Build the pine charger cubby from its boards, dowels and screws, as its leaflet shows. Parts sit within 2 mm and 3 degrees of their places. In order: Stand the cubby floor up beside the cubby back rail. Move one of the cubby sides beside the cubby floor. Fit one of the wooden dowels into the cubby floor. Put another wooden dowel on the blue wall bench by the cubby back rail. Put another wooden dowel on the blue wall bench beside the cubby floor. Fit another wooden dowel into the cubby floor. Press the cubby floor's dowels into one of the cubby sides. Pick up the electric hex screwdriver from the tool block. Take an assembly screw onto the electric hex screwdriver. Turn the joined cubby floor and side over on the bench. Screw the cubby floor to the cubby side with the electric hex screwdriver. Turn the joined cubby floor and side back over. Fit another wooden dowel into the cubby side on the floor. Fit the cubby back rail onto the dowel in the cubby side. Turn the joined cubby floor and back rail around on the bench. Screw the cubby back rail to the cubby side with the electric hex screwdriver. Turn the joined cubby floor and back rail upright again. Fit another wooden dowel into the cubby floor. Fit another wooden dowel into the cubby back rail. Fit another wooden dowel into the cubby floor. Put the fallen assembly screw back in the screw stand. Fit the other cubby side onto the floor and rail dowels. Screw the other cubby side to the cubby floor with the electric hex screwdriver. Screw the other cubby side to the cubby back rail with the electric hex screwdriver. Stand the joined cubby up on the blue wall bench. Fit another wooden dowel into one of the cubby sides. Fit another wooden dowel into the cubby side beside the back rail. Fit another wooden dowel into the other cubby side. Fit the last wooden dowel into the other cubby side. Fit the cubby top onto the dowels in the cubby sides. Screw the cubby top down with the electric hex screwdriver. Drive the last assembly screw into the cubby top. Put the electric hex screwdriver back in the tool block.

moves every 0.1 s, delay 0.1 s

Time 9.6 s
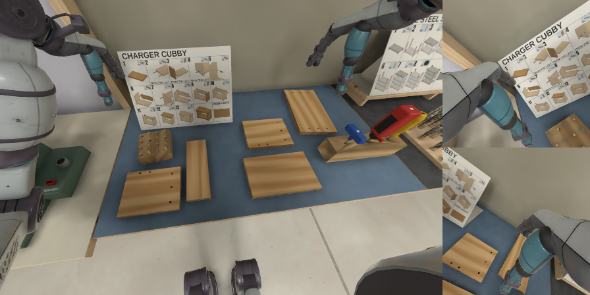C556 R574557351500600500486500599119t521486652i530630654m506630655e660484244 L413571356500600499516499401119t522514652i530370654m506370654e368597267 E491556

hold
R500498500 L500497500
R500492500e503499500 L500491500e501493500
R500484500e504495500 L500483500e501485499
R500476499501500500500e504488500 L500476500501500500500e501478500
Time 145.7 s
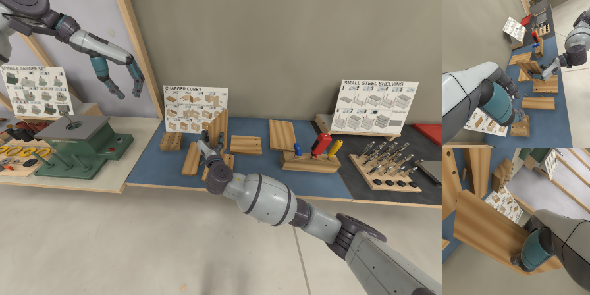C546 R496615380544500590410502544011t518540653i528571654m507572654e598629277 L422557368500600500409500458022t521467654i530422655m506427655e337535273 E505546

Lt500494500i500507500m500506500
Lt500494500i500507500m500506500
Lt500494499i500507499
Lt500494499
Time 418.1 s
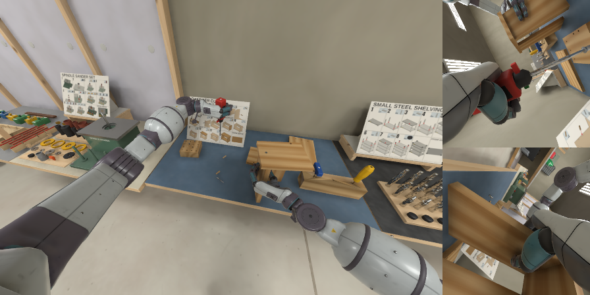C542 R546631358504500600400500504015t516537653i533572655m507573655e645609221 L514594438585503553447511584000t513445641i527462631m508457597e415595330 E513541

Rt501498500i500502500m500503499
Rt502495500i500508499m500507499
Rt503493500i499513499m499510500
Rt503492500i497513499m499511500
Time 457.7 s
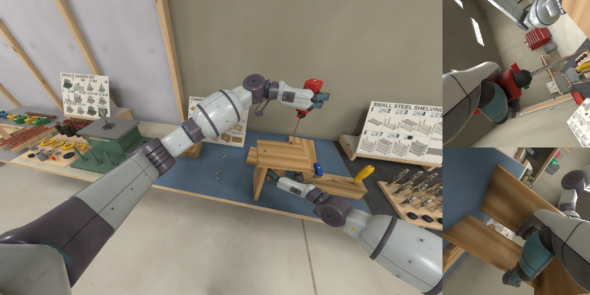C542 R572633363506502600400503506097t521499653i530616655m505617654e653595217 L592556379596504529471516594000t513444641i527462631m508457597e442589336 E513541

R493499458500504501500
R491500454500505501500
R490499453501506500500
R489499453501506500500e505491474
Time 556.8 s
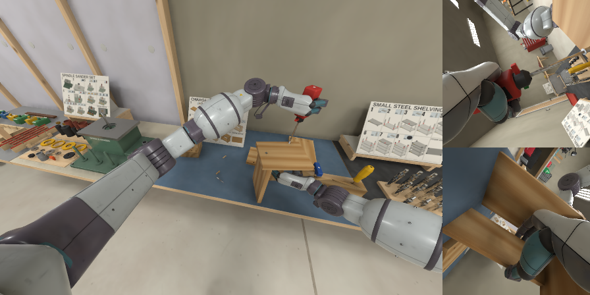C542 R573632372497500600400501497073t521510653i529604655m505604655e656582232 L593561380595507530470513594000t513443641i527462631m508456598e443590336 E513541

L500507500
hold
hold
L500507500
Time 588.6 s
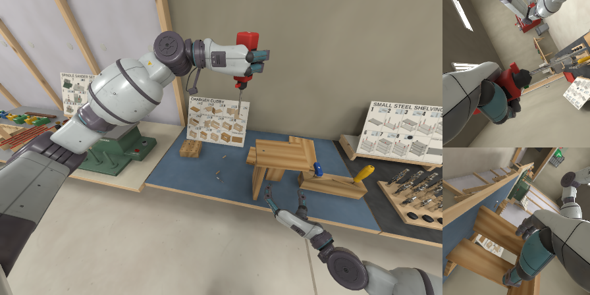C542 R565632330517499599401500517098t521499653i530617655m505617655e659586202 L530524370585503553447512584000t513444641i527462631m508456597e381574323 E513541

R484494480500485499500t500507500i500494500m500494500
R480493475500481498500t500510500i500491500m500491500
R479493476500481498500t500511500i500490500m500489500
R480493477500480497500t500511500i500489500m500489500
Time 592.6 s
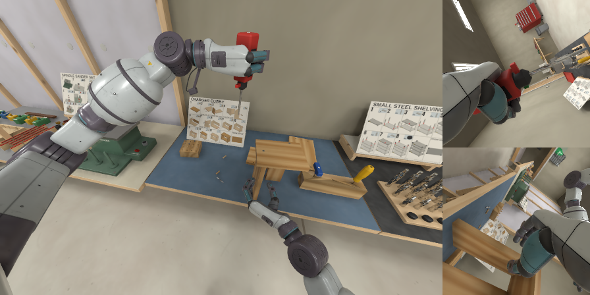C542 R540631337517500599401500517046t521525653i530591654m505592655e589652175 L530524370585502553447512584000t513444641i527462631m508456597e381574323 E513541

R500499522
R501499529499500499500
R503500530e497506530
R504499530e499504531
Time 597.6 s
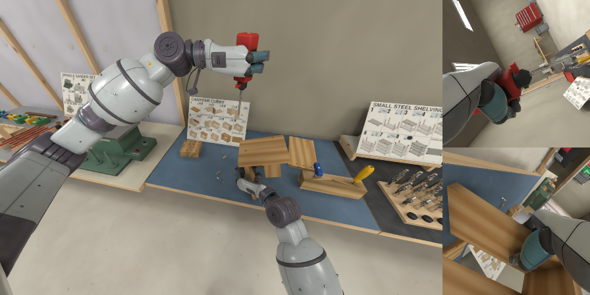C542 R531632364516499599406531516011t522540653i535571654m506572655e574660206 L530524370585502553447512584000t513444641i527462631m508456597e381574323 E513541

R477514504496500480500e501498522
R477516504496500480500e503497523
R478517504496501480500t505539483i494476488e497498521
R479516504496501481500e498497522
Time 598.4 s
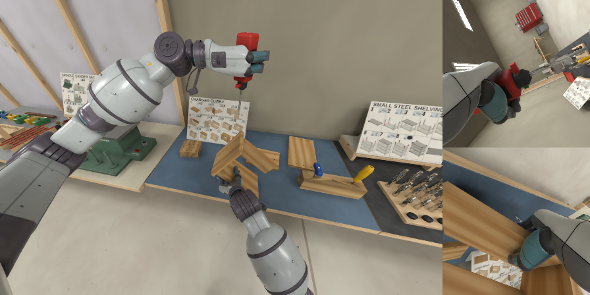C542 R513644367515499599437577510012t525539653i538570654m506572655e573658223 L530524370585502553447512584000t513444641i527462631m508456597e381574323 E513541

R504491509501489485500t505538483i500476490
R509488512502486486500i503477490
R511488512503485486500
R513490513503485487500t501537484i505475490m500489494
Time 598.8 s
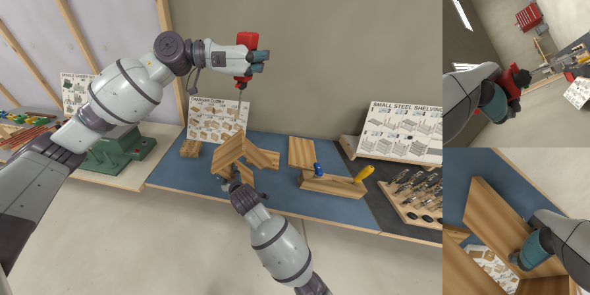C542 R513642371501496600455589504010t526541653i524573654m507569654e585652233 L530524370585502553447512584000t513444641i527462631m508456597e381574323 E513541

R513493512502485487500
R514496513503485486500t496534485i504471488
R514498513503485486500t492533485i501468486m500491496
R514499513503485486500t489533484i498471487m500492496e535470517
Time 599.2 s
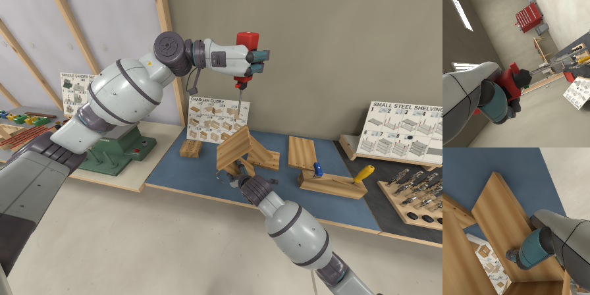C542 R518640376480495598472596499008t534544652i531577655m506567652e602641242 L530524370585502553447512584000t513444641i527462631m508456597e381574323 E513541

R514500513503485486500i495468485
R515501512504485487500t492532485i501469486m501487494
R516502513505486487500e534462517
R515503513507487487500e534459518
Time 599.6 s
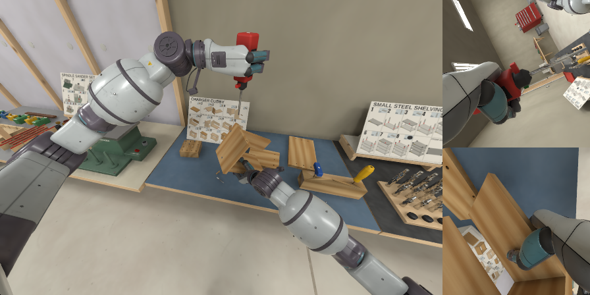C542 R523641381460497591490600499008t530544652i529577655m505569654e616629248 L530524370585503553447512584000t513444641i527462631m508456597e381574323 E513541

R515503513509487487500t493532486e531458518
R515505512510487488500t492532485m502489494e527461515
R515504513511488489500e523463513
R515504514512488489500t491532485i505469486e519464514
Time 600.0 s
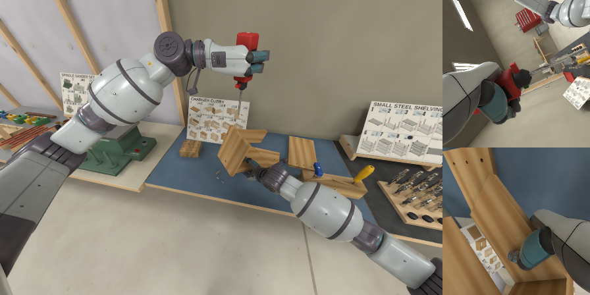C542 R528643386443496582507599510008t528544652i524576655m505569654e628613255 L530524370585503553447512584000t513444641i527462631m508456597e381574323 E513541

R515504514512488489500e516465515
R515504514512488489500t490532485i504468486e513466516
R516505514512489489500t490533485i499470487e510467517
R516504515512489489500t498534485i498476489m500480491e507468518
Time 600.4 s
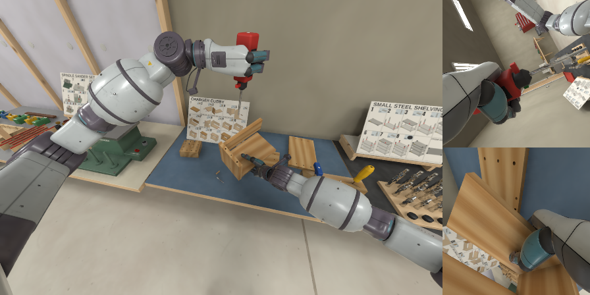C542 R534646391429493571519594528012t520542652i531572654m506576656e634600260 L530524370585503553447512584000t513444641i527462631m508456597e381574323 E513541

R515506514511489490500t508537485i502482491m500478490e504471517
R511504509507492494500
Rt510538484i498483492m502481491
R500500500
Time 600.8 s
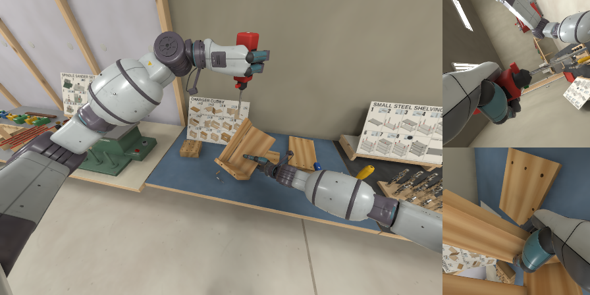C542 R539647396419494559526586544011t513540652i532568652m505574655e637589267 L530524370585502553447512584000t513444641i527462631m508456597e381574323 E513541

hold
Rt511538485i500481492m501482492
R501499499
Rt513538484
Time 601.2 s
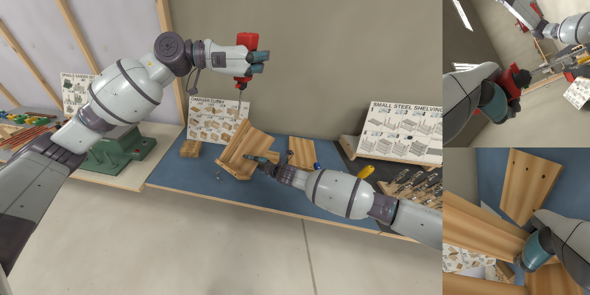C542 R539648396419494559526586544011t512540652i529569653m506574655e637588267 L530524370585502553447512584000t513444641i527462631m508456597e381574323 E513541

hold
Rt514539484
R505496503505496497500
R512492507510492493500e504482507
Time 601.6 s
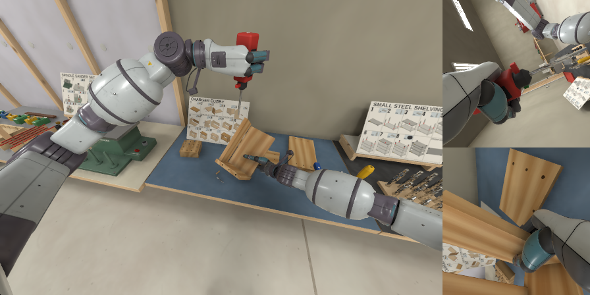C542 R539648396419494559526586544011t513540652i530569653m506574655e636588267 L530524370585503553447512584000t513444641i527462631m508456597e381574323 E513541

R518489510512489491500t515539484e505475509
R518489509512488490500e504479507
R516494508512490491500t517539484i499482492
R511500505512492492500
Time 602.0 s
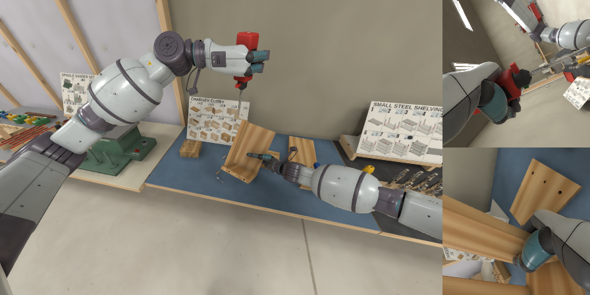C542 R544645399412497547529575560011t513540652i530568653m507574655e638581270 L530524370585503553447512584000t513444641i527462631m508456597e381574323 E513541

R503501499514495493500t518539483m500481491
R497499493516498494500
R494498489518500494500t518540483
R494498488518501494500
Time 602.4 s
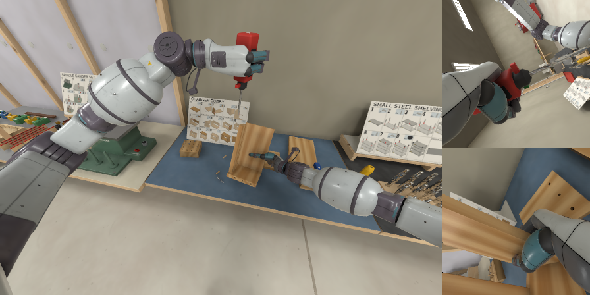C542 R546645399408501538532557576011t514539652i531569653m506574655e637590265 L530524370585503553447512584000t513444641i527462631m508456597e381574323 E513541

R494499489519501495500
R494500490519501495500t518540482i498481491m501483492
R493500489519501495500
R494500489518501495500t519541482
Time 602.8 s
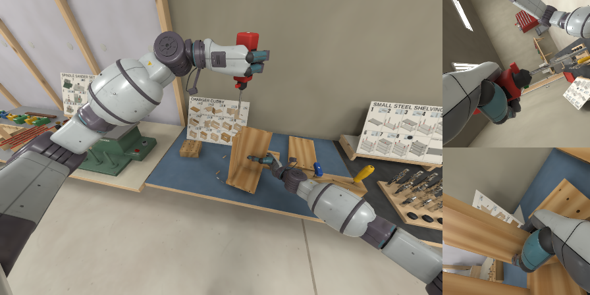C542 R543645394407501538536532588011t515539652i530569653m505573655e631612252 L530524370585503553447512584000t513444641i527462631m508456597e381574323 E513541

R495501490516501497500
R497500492513501498500
R496499493511501498500t519540482
R498501494509501498500e429547477
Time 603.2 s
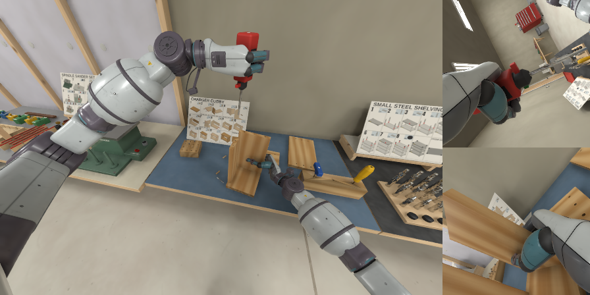C542 R541646390407501538538508592012t517540652i528571653m505573654e612636238 L530524370585503553447512584000t513444641i527462631m508456597e381574323 E513541

R499502496e447532485
Re476513494
hold
hold
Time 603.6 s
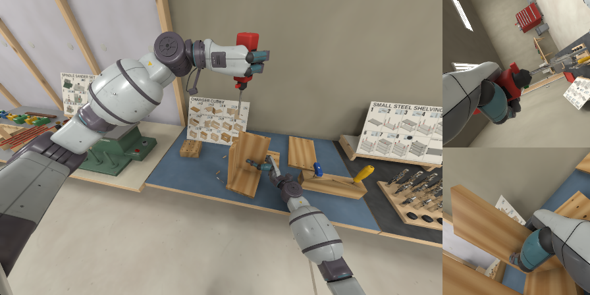C542 R540647389408500539539500592011t522540653i528572654m505572654e593649232 L530524370585502553447512584000t513444641i527462631m508456597e381574323 E513541

Rt509527491i501485495m501490496
Rt502507498i500497499m500498499
Rt500499500i500501500m500501500
hold
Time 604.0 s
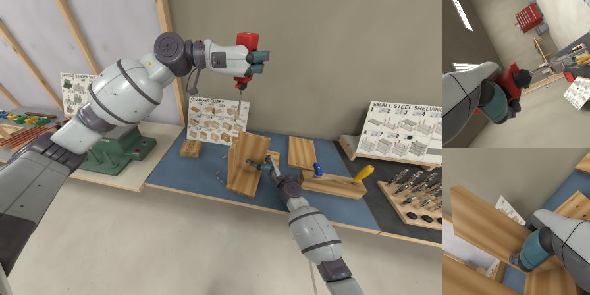C542 R540647389408500539539500592013t522539653i528572654m505572655e593649232 L530524370585503553447512584000t513444641i527462631m508456597e381574323 E513541

Ri500501500m500501500
R500499500500500500500t500500499
Rt500497500i499503500m500503500
Rt500494500i500509500m500510500
Rt500491500i501512500m501512499
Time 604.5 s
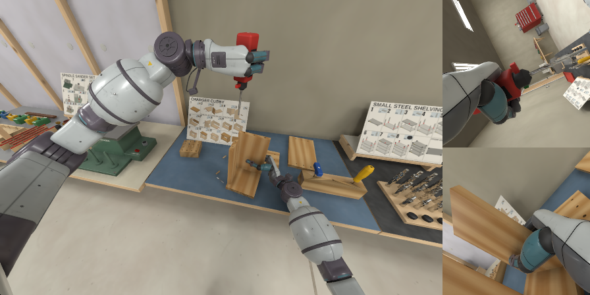C542 R540647389408500539539500592018t522537653i528575654m505574655e593649232 L530524370585503553447512584000t513444641i527462631m508456597e381574323 E513541

Rt500491500i502513500m501512499
Rt500492500i502510500m501509500
hold
hold
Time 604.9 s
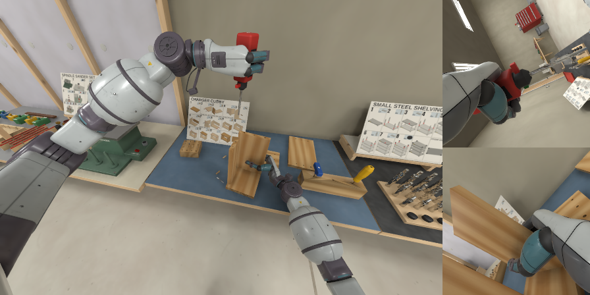C542 R540647389408500539539500592041t521527653i529589654m506588654e593649232 L530524370585503553447512584000t513444641i527462631m508456597e381574323 E513541

Rt500499500
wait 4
R504500498
R518499492
R532499487e506502484
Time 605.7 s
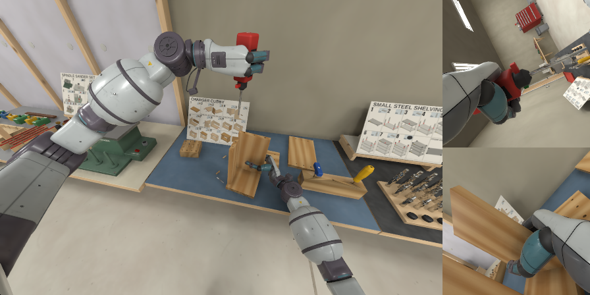C542 R541647389408500539539500592047t521524653i530592654m506591654e593649232 L530524370585503553447512584000t513444641i527462631m508456597e381574323 E513541

R539499484e503503482
R538499484e501504483
R538498484e501503484
R533499486e500503487
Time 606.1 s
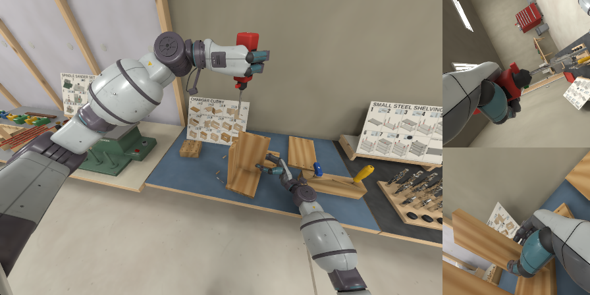C542 R555646383408500539539500592047t521524653i530592654m506591654e595650225 L530524370585502553447512584000t513444641i527462631m508456597e381574323 E513541

R520499492e499501493
hold
hold
hold
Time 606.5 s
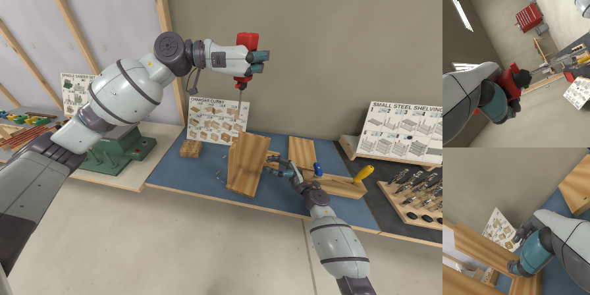C542 R564646379408500539539500592047t521524653i530592654m506591654e596651221 L530524370585502553447512584000t513444641i527462631m508456597e381574323 E513541

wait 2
Rt500498501i500503501m500498499
Rt500489502i498514503m500484490
Rt500475502i495523502m501467468
Rt500470499i493531498m502467454
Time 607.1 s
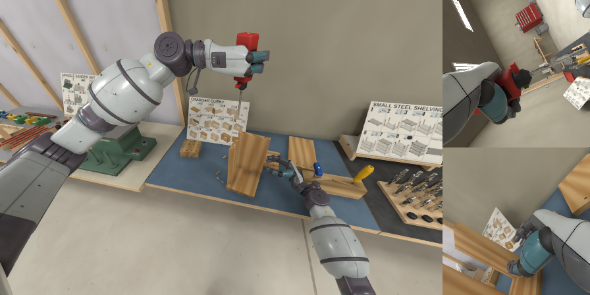C542 R564646379408500538538500592050t521521654i530596656m506586652e596651221 L530524370585503553447512584000t513444641i527462631m508456597e381574323 E513541

Rt501473497i494524496m502483456
Rt500484497m501495470
Rm501498489
Rm500499493
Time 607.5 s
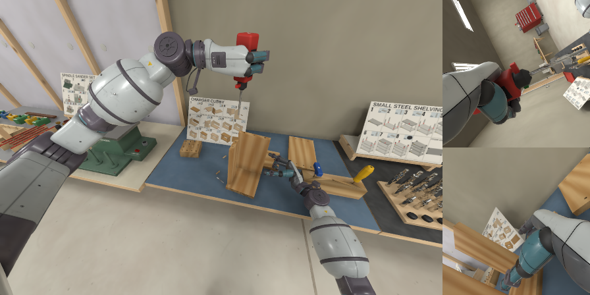C542 R563646379408500539539501592083t522488652i522628653m508555600e596651221 L530524370585503553447512584000t513444641i527462631m508456597e381574323 E513541

R500500499m500500497
R497500486
R493500468
R491501455
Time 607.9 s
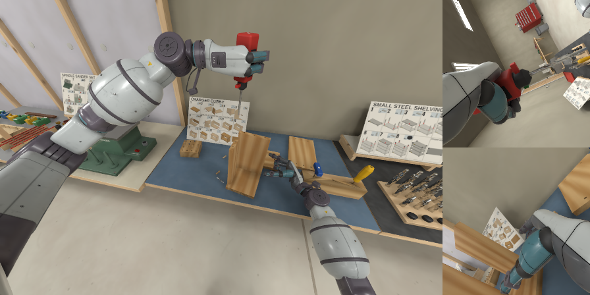C542 R563646377408500538538500592085t521486652i522629653m508555593e596651219 L530524370585503553447512584000t513444641i527462631m508456597e381574323 E513541

R491499451
R490500452
R490500453
R490500453
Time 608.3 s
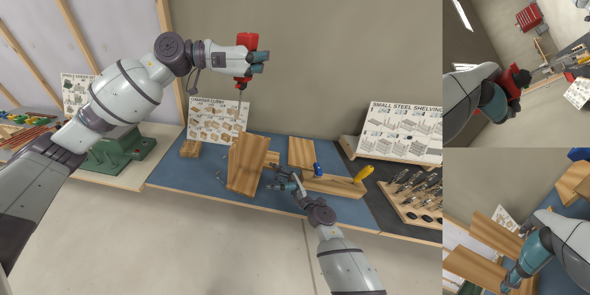C542 R559646359408500539539501592085t521486652i522629653m508555593e597651201 L530524370585502553447512584000t513444641i527462631m508456597e381574323 E513541

R490500453
R493500466
R496500484
hold
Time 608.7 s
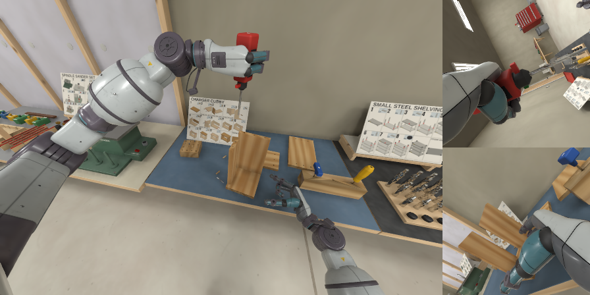C542 R555646341408500539539501592085t521486652i522629653m508555593e596650183 L530524370585502553447512584000t513444641i527462631m508456597e381574323 E513541

L500500502499499501500
R501501501500500500500 L500500501
hold
hold
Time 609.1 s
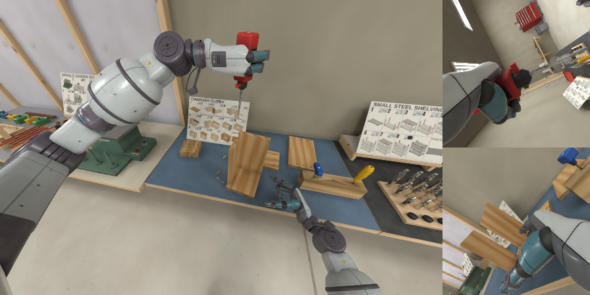C542 R555646340408500538538501592085t521486652i522629653m508555593e596651182 L530524370584503554447512584000t513444641i527462631m508456597e381574323 E513541

B500502500
B500508500
B499515500
B498522500
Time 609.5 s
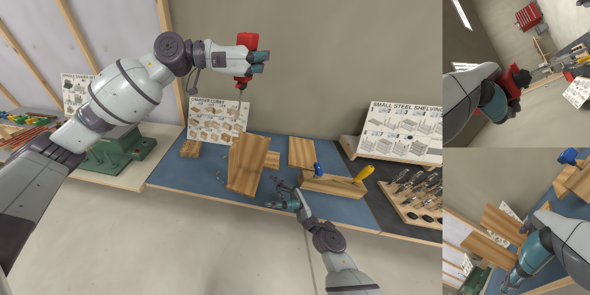C542 R554646340408500539539501592085t521486652i522629653m508555593e595651182 L530524370584503554446512584000t513444641i527462631m508456597e380574323 E513541

B498527500
B498532499
B498535499
B498536499
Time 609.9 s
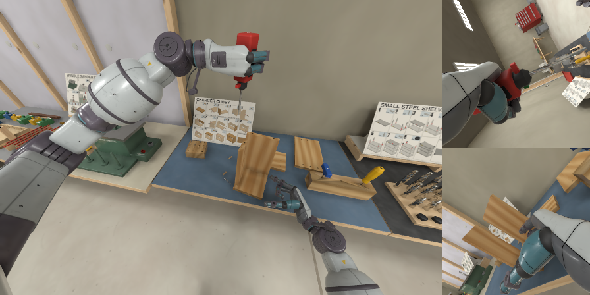C542 R555646340408500539539500592085t521486652i522629653m508555593e595651182 L530524370584503554446512584000t513444641i527462631m508456597e381574323 E513541

B498536500
B498534500
B498531500
B499526499
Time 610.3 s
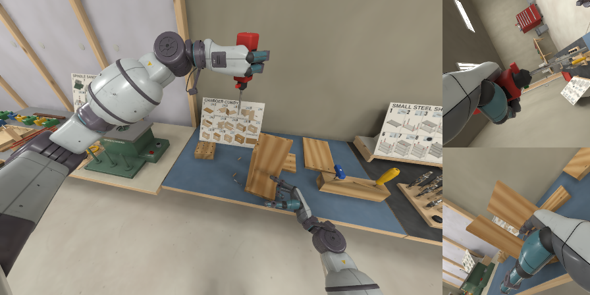C542 R555646340408500539539500592085t521486652i522629653m508555593e596651182 L530524370584503554447512584000t513444641i527462631m508456597e381574323 E513541

R501500500 B499520499
B499513500
B499506500
hold
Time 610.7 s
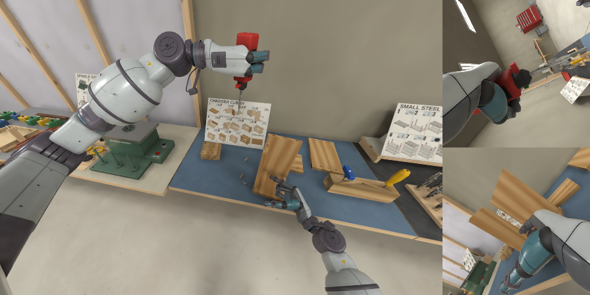C542 R555646340408500539539500592085t521486652i522629653m508555593e596651182 L530524370584503553447512584000t513444641i527462631m508456597e381574323 E513541

hold
hold
hold
hold
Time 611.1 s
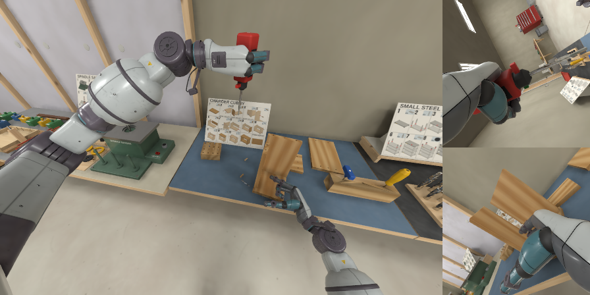C542 R554646340408500539539500592085t521486652i522629653m508555593e595651182 L530524370584503553447512584000t513444641i527462631m508456597e380574323 E513541

hold
hold
hold
hold
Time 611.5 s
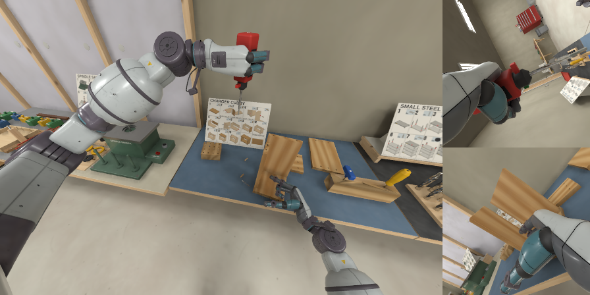C542 R555646340408500539539500592085t521486652i522629653m508555593e596651182 L530524370584503554447512584000t513444641i527462631m508456597e381574323 E513541

hold
R500480500
R500459499
R500447499
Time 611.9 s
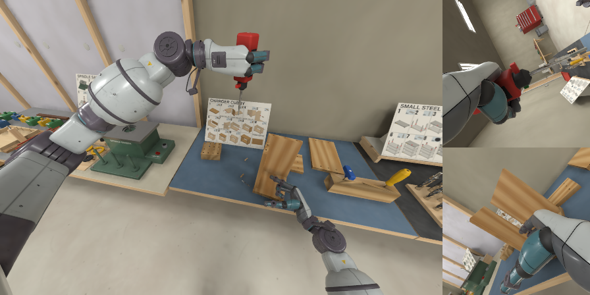C542 R555644340408500539539501592085t521486652i522629653m508555593e598650182 L530524370584503554447512584000t513444641i527462631m508456597e381574323 E513541

R500449498
R500449499
R499449499
R499448499e528479512
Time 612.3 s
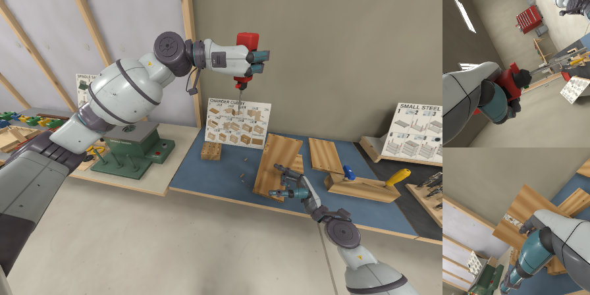C542 R555623340408500539539501592085t521486652i522629653m508555593e618638185 L530524370584503553447512584000t513444641i527462631m508456597e381574323 E513541

R499448498501499501500e508494510
R499449498
R499448499
R500449499
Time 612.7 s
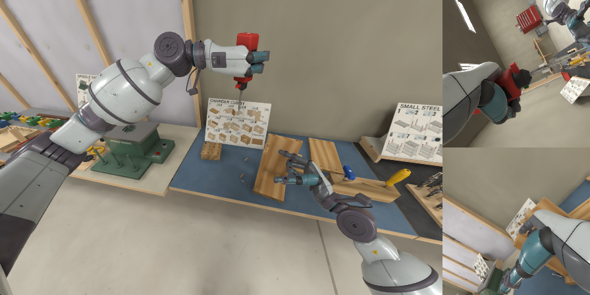C542 R555602340408500539539500592085t521486652i522629653m508555593e624633189 L530524370584503553447512584000t513444641i527462631m508456597e381574323 E513541

R500453499
R500470500
R500488500
hold
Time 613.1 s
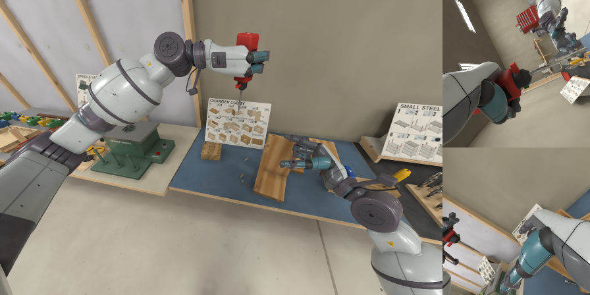C542 R555584340408500539539500592085t521486652i522629653m508555593e623635196 L530524370584503554447512584000t513444641i527462631m508456597e381574323 E513541

hold
hold
R499500500
R498500502
R497499504500499500500e507495506
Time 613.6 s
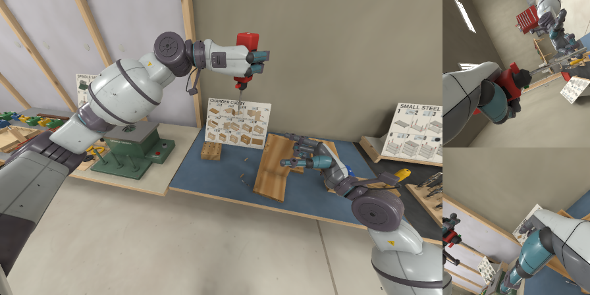C542 R555583340408500539539500592085t521486652i522629653m508555593e623635196 L530524370584503554447512584000t513444641i527462631m508456597e381574323 E513541

R496499506e513490508
R495498507501499500500e515488510
R494498508501499500500e514487511
R493499510501498501500e516485513
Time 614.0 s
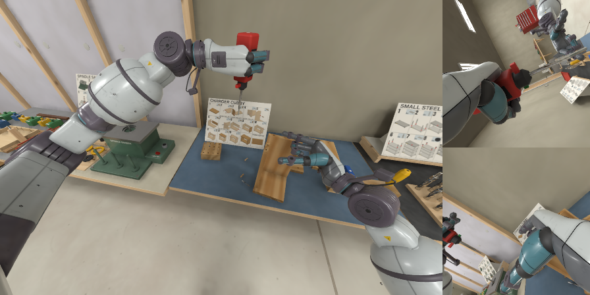C542 R553583342407499538538500593085t521486652i522629653m508555593e627632199 L530524370584503554447512584000t513444641i527462631m508456597e381574323 E513541

R493499511e519481515
R494500512501498500500e521479515
R495501512e522475516
R497502511500498500500e523472515
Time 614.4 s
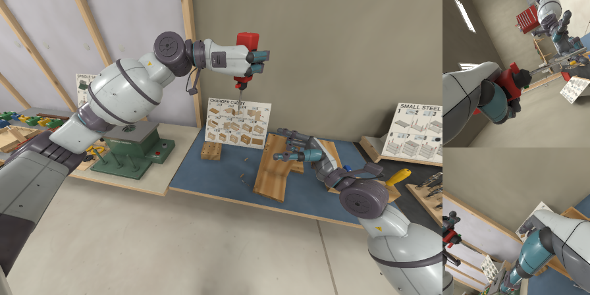C542 R550582347407498536536499593085t521486652i522629653m508555593e634625205 L530524370584503554447512584000t513444641i527462631m508456597e381574323 E513541

R499504511500498500500e524470514
R502505511e524467513
R505506510501499499500e524464511
R510507508e524462509
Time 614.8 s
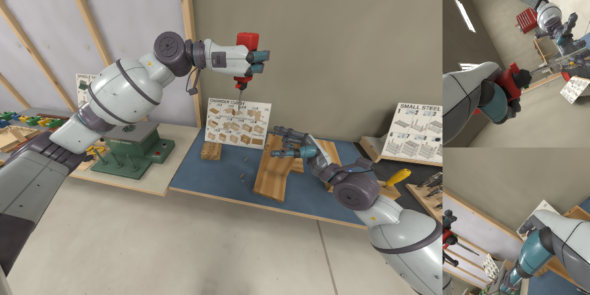C542 R550584352406498534534498594085t521486652i522629653m508555593e644613211 L530524370584503554446512584000t513444641i527462631m508456597e381574323 E513541

R515509507500499499500e524460506
R520510505500500498500e523459503
R525509504
R528510501
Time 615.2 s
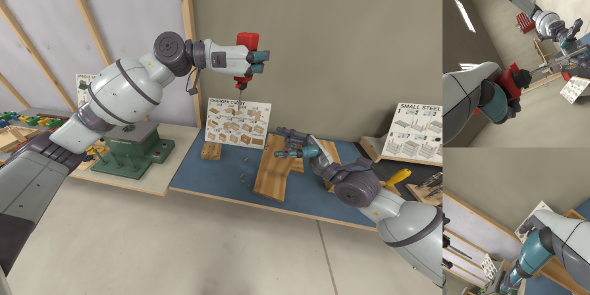C542 R556587355406499533533497594085t521486652i522629653m508555593e653597214 L530524370584503554447512584000t513444641i527462631m508456597e381574323 E513541

R533510499500500499500
R537508497
R541508494499501499500
R542507491
